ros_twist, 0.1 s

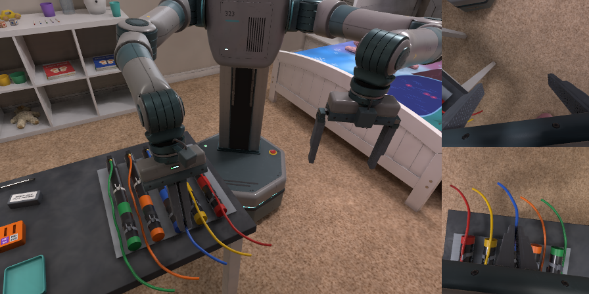R 860 -72 804, 21 15 -97, 55 -83 -1, 5. L 687 276 883, 0 0 -100, 0 100 0, 128. Camera 1230 51 1325, -77 -9 -63, -13 99 1

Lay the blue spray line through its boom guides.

right_twist: {linear: {x: 0.001, y: 0.002, z: -0.075}, angular: {x: 0.00, y: 0.00, z: 0.00}}
right_gripper: {position: 0.000}
left_twist: {linear: {x: 0.000, y: 0.001, z: 0.000}, angular: {x: 0.00, y: 0.00, z: 0.00}}
left_gripper: {position: 0.128}
